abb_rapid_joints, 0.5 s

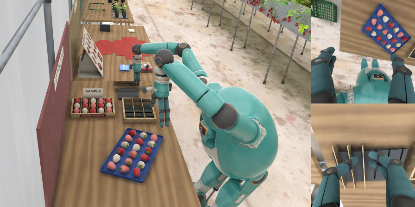R joints 93 121 -90 74 115 -79 -109, 318 -709 63, -1 0 -100, 17 99 0, 25, tips 0 -22 145, 12 21 147, -12 21 147. L joints 148 58 -79 75 -59 115 -33, 484 140 355, 0 0 -100, 0 -100 0, 126, tips 0 75 145, 12 -74 147, -12 -74 147. Torso joints 394. Camera 905 1157 1027, -32 -81 -50, -94 32 8
T_ROB_R: MoveAbsJ [92.6,121.3,-90.4,73.7,115.5,-78.7,-109.2], vmax, fine, tool0;
T_ROB_R: g_MoveTo 25.4;
T_ROB_R: Set_thumb [0.0,-21.7,145.1];
T_ROB_R: Set_index [11.5,20.7,146.6];
T_ROB_R: Set_middle [-11.5,21.0,146.9];
T_ROB_L: MoveAbsJ [148.1,58.0,-78.7,74.8,-59.2,115.1,-33.4], vmax, fine, tool0;
T_ROB_L: g_MoveTo 126.1;
T_ROB_L: Set_thumb [0.0,75.1,145.4];
T_ROB_L: Set_index [11.5,-74.0,146.6];
T_ROB_L: Set_middle [-11.5,-74.0,146.6];
Set_torso [394.4];

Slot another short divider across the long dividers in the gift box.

T_ROB_R: MoveAbsJ [91.0,120.2,-93.6,74.5,117.2,-73.9,-109.5], vmax, fine, tool0;
T_ROB_R: g_MoveTo 5.6;
T_ROB_R: Set_thumb [0.0,-11.8,145.7];
T_ROB_R: Set_index [11.5,11.0,146.7];
T_ROB_R: Set_middle [-11.5,9.3,147.0];
